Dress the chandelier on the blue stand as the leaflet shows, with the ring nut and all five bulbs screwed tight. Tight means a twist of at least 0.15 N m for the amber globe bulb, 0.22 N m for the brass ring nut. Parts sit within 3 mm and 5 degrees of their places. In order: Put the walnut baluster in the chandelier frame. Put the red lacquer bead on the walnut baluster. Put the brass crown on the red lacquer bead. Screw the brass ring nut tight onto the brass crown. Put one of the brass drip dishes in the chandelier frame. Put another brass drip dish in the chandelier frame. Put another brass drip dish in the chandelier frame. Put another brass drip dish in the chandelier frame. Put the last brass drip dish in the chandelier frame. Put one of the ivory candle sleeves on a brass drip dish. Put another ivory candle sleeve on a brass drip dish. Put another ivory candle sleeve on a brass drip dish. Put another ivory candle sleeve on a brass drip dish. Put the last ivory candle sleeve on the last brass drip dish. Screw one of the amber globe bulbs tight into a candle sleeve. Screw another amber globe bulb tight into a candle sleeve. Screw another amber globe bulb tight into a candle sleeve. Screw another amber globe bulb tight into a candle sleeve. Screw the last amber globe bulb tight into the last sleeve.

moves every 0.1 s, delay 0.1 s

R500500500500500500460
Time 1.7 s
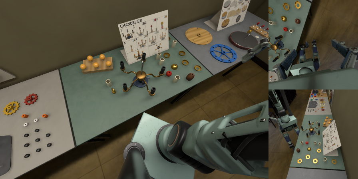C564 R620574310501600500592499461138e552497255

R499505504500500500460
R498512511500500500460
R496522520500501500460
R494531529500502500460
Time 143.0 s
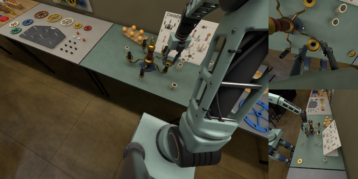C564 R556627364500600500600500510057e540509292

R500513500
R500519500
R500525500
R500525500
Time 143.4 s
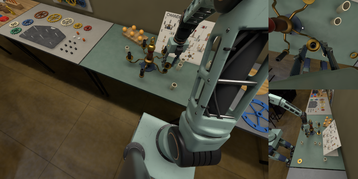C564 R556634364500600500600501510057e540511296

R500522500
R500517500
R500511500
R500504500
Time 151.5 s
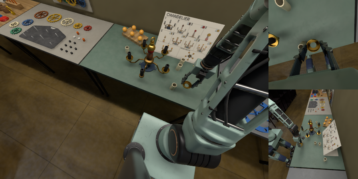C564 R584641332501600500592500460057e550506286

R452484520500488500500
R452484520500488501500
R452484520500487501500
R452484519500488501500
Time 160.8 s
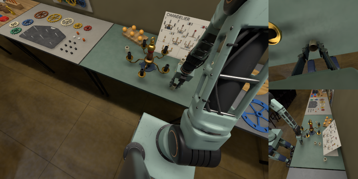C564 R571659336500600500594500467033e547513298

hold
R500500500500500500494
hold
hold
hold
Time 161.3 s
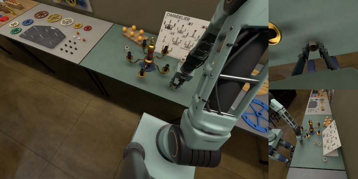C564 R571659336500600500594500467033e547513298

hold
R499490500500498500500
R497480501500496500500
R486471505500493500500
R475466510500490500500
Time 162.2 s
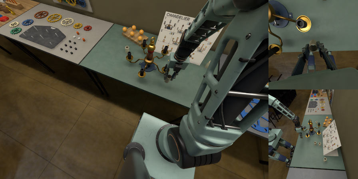C564 R553638342501600500599499487033e539505285

R455470517500489501500
R456472517500489500500
R455471517500488500500
R456471516500488501500
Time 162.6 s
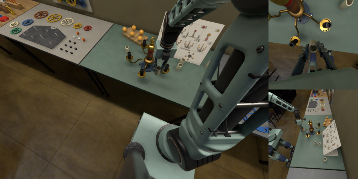C564 R533625349501600500600499505033e534503279

R458472516500489501500
R461475515500490501500
R467484512500492501500e488504505
R476494509500494500500
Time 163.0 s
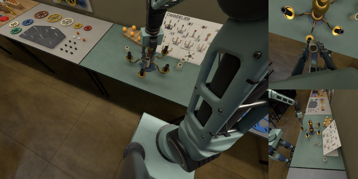C564 R515614355500600500598500521033e530503278

R486505506500496500500
R494512503500497501500
R499509501500498501500
hold
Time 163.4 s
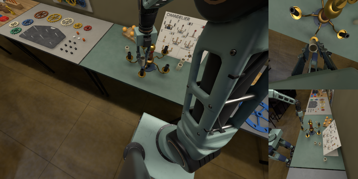C564 R510616357500600499596500527033e527505281

hold
hold
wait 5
R501507494
R503514490
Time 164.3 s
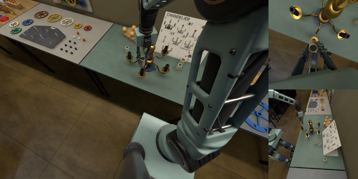C564 R510617357500600500596500527033e527505282

R503516490
R502515493
R500513497
R500513499
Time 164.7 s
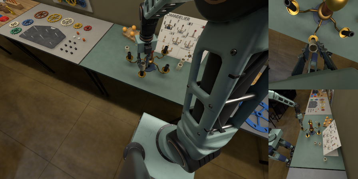C564 R511623353500600500596500527033e527505281

R500517500
R500521500
R500525500
R501525500
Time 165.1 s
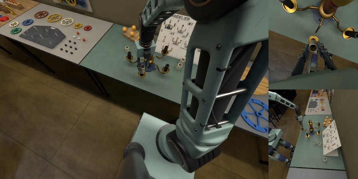C564 R511631353500600499596500527033e525507285

R501520500501500500500
R500512500
R500505500
R500503501
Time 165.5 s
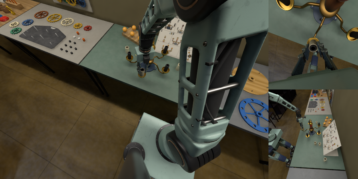C564 R511639353500600500596500527033e524509289

hold
hold
R500503501500500500523
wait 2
R500499499
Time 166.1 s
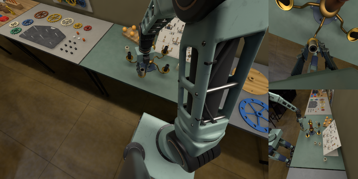C564 R511639353500600500596500527045e524510290

hold
hold
hold
hold
R500491500500501500500
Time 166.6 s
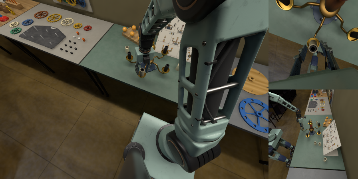C564 R511639353500600500596500527056e524510290

R501480501500503500504
R507470504500505500500
R516467507499506500500
R530474514499507500500
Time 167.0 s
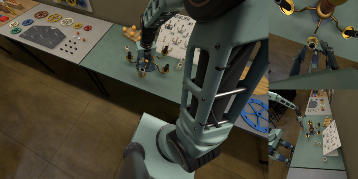C564 R513629354500600500598500522060e526507286

R541486519500507500500
R547495522500507500500
R548499523500508500500
R548500523500508500500
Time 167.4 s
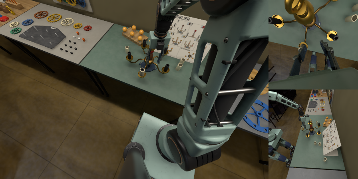C564 R531624363500600500599500511060e531507287

R549500523500508500500
R549500523501508500500
R549500523501508499500e512514521
R549500523501508499500
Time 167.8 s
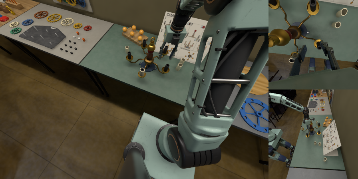C564 R552624373499600500600501499060e537512296

R548501523501508500500
R549500522500508500500
R549500523500507499500
R548503523501507499500
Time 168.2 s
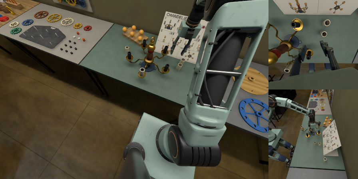C564 R573623384499600499599500487060e545520306

R547507522501508500500
R544517521501508500500
R536529518501508499500
R523535512501507499500
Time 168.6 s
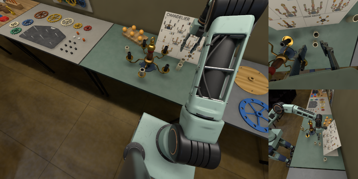C564 R591627392499600499597500477060e556532317

R512536506501506499500
R504528502501504499500
R500518501501503500500
R499508500501501500500
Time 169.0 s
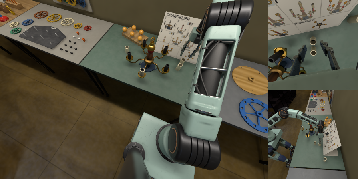C564 R598642396500600500595500468060e560543322

R500503500
hold
hold
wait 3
R500509500
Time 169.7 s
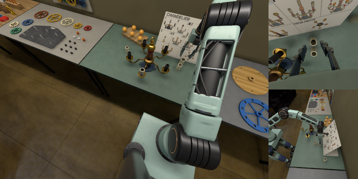C564 R598643396500600500595500467060e560543322

R500519500
R501528500
R501530500
R500526500
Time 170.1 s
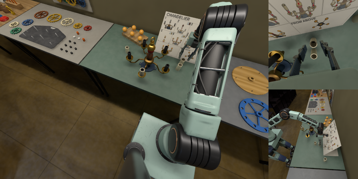C564 R598649396500600500595500467060e561546324

R500517500
R500508500
hold
hold
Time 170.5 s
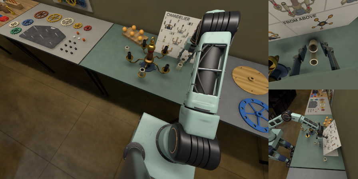C564 R598659396500600500595500467060e562550326

R500499500500500500469
hold
hold
hold
